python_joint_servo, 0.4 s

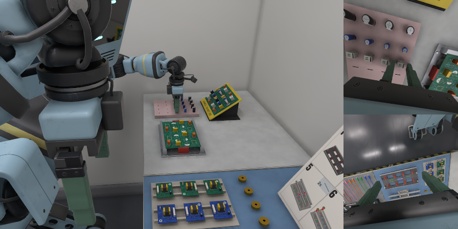R joints 48 128 29 102 141 -114 30, 317 -385 347, 0 0 -100, 0 100 0, 110. L joints 135 68 -92 98 -86 96 29, 521 424 41, 1 0 -100, 0 -100 0, 30. Torso joints 255. Base. Camera 392 -643 570, 9 88 -47, 100 -10 1
right.servo_j([0.829, 2.238, 0.506, 1.784, 2.455, -1.986, 0.525])
right.gripper.move(0.110)
left.servo_j([2.358, 1.192, -1.598, 1.706, -1.500, 1.667, 0.513])
left.gripper.move(0.030)
torso.move(0.255)
base.move(0.000, 0.000, 0.000)

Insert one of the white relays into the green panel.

left.servo_j([2.346, 1.194, -1.600, 1.711, -1.506, 1.654, 0.515])
left.gripper.move(0.025)
